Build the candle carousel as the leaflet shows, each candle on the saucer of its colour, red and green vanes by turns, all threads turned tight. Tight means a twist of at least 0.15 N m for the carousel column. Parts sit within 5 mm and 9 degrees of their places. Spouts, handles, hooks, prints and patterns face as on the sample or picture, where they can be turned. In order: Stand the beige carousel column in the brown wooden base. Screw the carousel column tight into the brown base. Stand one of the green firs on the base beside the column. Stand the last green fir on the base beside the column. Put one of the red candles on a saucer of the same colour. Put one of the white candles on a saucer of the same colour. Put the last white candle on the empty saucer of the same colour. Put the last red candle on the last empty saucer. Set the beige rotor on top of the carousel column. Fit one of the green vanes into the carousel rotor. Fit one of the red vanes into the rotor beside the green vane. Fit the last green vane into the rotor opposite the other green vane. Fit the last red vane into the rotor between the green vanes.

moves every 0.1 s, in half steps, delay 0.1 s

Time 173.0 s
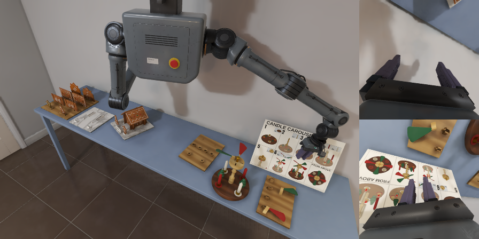C536 R672700440486598514404484521022e619594441 L452656594511583555402500519094e420645487

R488510493498564508500
R488510493500566508500
R488508495500566506500
R488508493502566506500
R490510493502566508500
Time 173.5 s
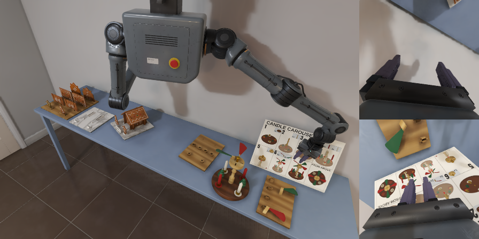C536 R669702439490597520432478570022e613598434 L452656594510583555402500519094e420645487

R490510495504564508500
R490508495504564506500
R490508491504566504500
R490510493504566504500
R490510495506566504500
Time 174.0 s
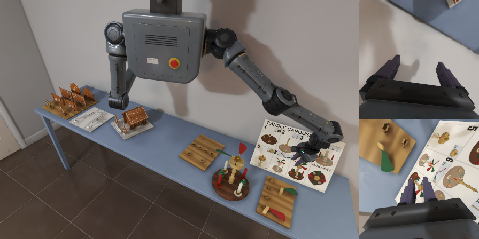C536 R666705437500596527487473596022e602605426 L452656594510583555402500519094e420645487

R492508496508566504500
R492510492508566502500
R494510494506566500500
R492510494506566500500
R492508492508566500500
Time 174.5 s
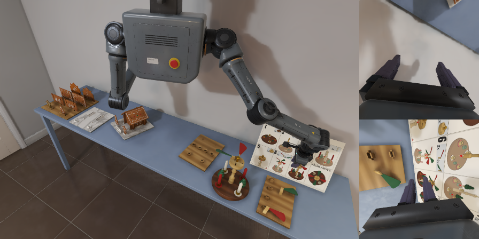C536 R664707435516595528547468582022e585615421 L452656594510583555402500519094e420645487

R493510490508566500500
R493510490508566498500
R493510490506566496500
R491510487506566496500
R491510487506566496500
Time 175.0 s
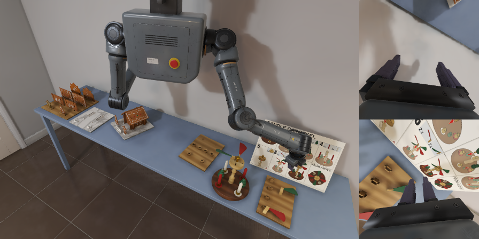C536 R662710432533593519586462535022e567626424 L452656594510583555402500519094e420645487

R491510487504566494500
R491510487504566494500
R489512487504566494500
R489512485502566494500
R487512483502566492500
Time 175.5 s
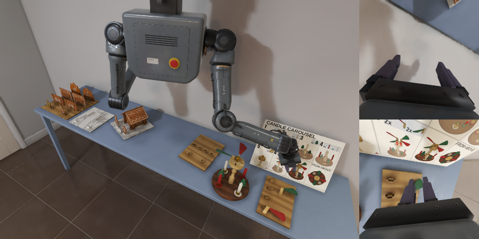C536 R659713428543590497587458475022e552635435 L452656594510583555402500519094e420645487

R487512483500566492500e468518536
R485512483498566494500e476514531
R485512483498566492500e486518541
R481514483498566492500e495520548
R477518483496564494500e509518547
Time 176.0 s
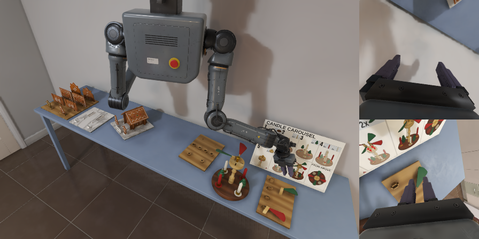C536 R654716423539587471552453429022e547641447 L452656594510583555402500519094e419644487

R479520481496564494500e522514541
R483520485496552496500e528510532
R485524487496534498500e526508530
R489522489496518500500e519506525
R496510496498508500500
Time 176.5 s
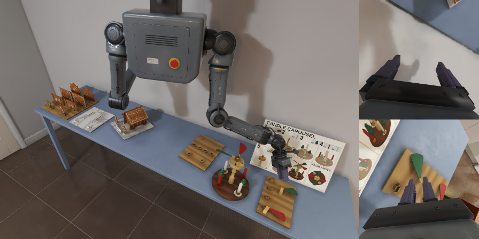C536 R648723420526585455517450415022e552644457 L452656594510583555402500519094e420645487

hold
hold
hold
R503520488498498498500
R505538476496498498500
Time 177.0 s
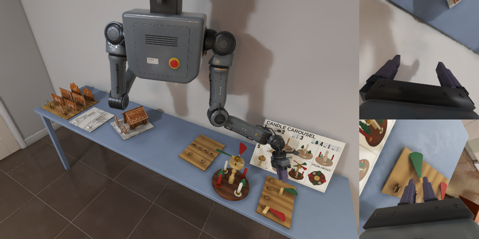C536 R649724419526585454516449415022e553644457 L452656594510583555402500519094e420645487

R505538476
R507528484500500498478
R502518492
R500508496
hold
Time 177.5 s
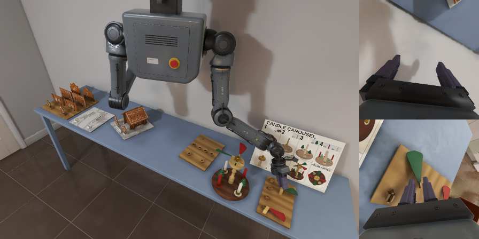C536 R650731415527584453516448416020e558644457 L452656594510583555402500519094e420645487

hold
hold
hold
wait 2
R498474504
R497444510e469500488
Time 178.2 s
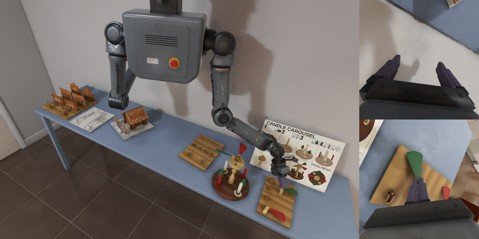C536 R650731415527584453516448416003e556644457 L452656594510583555402500519094e420645487

R497426516e465498482
R497420516
R497426514
R497438512
R498464506
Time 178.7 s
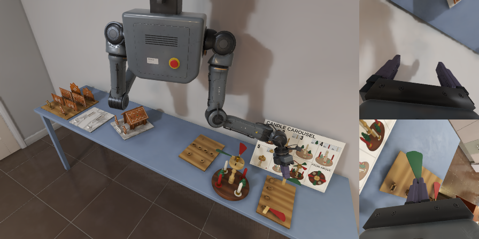C536 R649710419527584454516448416003e548643453 L452656594510583555402500519094e420645487

hold
hold
hold
hold
R500492500e500490494 L500492500e504492498
R500478500e500476494 L500476500e504478498
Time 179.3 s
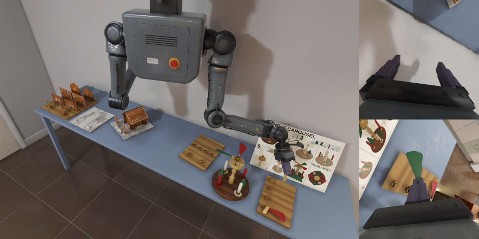C536 R649708419527584453516448416003e548642452 L452656594510583555402500519094e420644487

R502462500e500464498 L500462500e506464498
R500452502e500458498 L500452500e516460499
R500450502e500458498 L500450500e516460501
R500458500e500460500 L500458500e504460500
R500460500e502460500 L498460502e500460500
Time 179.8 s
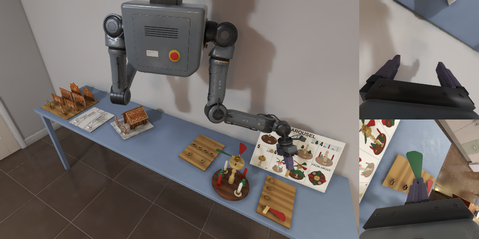C536 R649696419527584453516448416003e548631452 L452644594511583555402500519094e423634486

R500460500e502460500 L498460500e500460500
R500462500e502460500 L502462500e496460500
R500464500e500460500 L500464500e494460500
R500466500e502460502 L500466500e490460499
R500474500e504464504 L500476500e478460499
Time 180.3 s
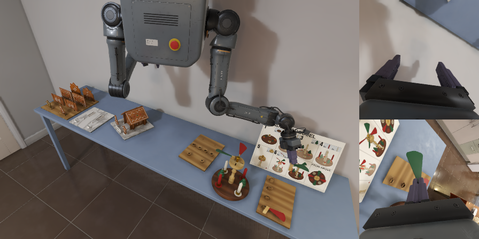C536 R649684419527584453516448416003e548620452 L452632594511583555402500519094e422622487

Re502482504 L500490500e484478499
Le496496498
hold
hold
hold
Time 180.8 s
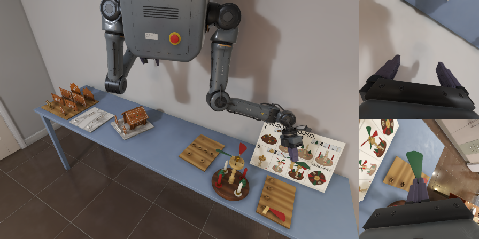C536 R649683419527584453516448416003e548618452 L452631594511583555402500519094e420620486

B500501500
B500509501
B500521504
B500535506
B501546508
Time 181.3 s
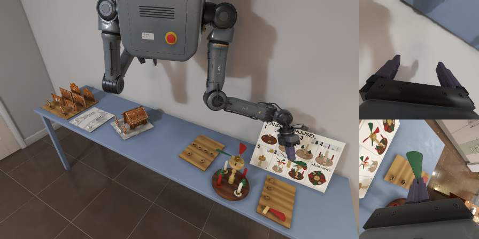C536 R639682424528584454517448416003e540618455 L440631596510583556402500518094e411620488

B501554510
B501559511
B501559510
B501556509
B501549509
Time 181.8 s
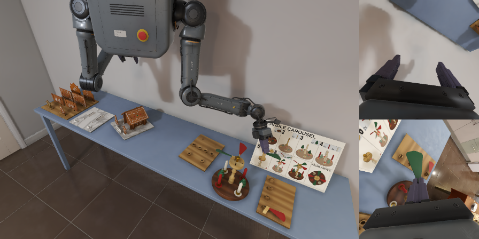C536 R612683435529584455520448417003e510618463 L407631600508583556401500514094e381620491

B501539507
B501527505
B500514503
hold
hold
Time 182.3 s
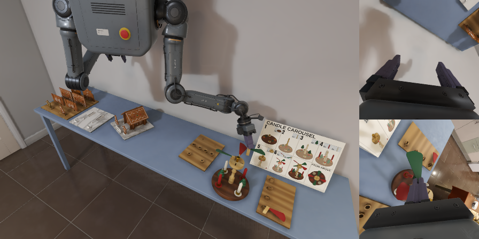C536 R600683440530584455522448417003e497618466 L393631601507583556401500513094e368620492

hold
hold
hold
hold
R491498489508510496500
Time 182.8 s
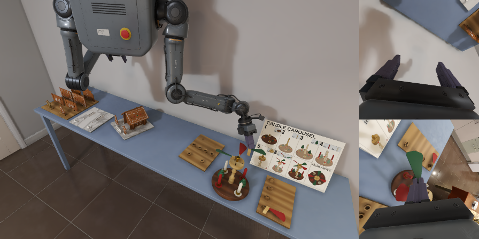C536 R600683440530584455522448417003e498618466 L393631601507583556401500513094e368620492

R481494477518522493500
R478494473527530489500
R478494473531536486500
R479492475531538482500e505512590
R479494475529536478500e519508597
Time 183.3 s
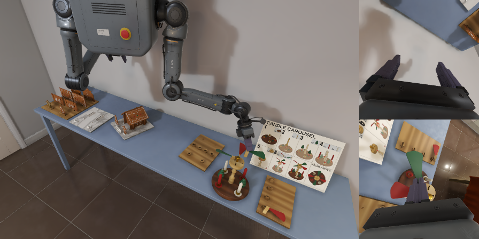C536 R595681433530590469490470405003e496621484 L393631601507583556401500513094e367620492

R482494473525536475500
R480494469521534475500
R482492467520530473500
R480496469515528475500
R482500473509520482500
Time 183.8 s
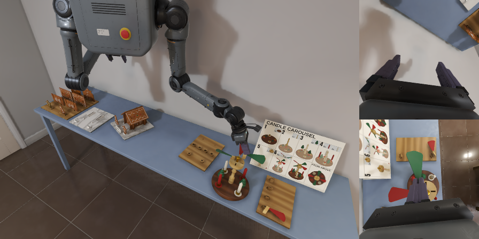C536 R589679425545586476456498410003e505620505 L393631601507583556401500513094e367620492

R485504479505510490500
R493504488502504496500
hold
hold
hold
R500500500
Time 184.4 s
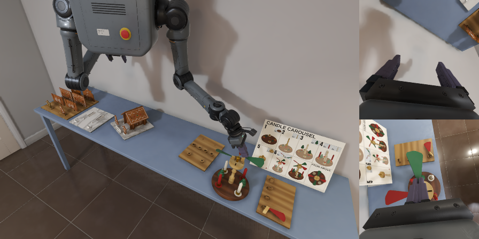C536 R588680423547585476453501412003e508619506 L393631601507583556401500513094e367620492

hold
R502500502
hold
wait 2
R500502500500502498500
R500504500
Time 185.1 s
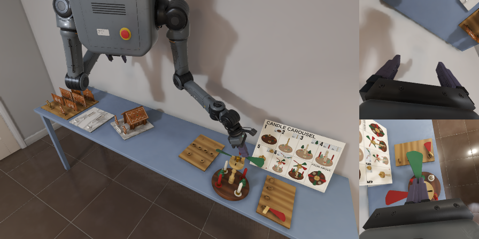C536 R588680423547585476453501412003e508619507 L393631601507583556401500513094e367620492

R500506500498502500500
R498508498498502500500
R498508500498504498500
R500508500
R500510500
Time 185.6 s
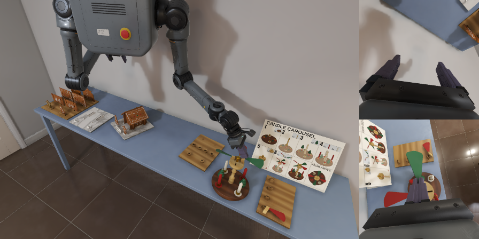C536 R588683423547584474451501413003e507619507 L393631601507583556401500513094e367620492

R500510498
R500510498
R500512500
R500516500
R500522500
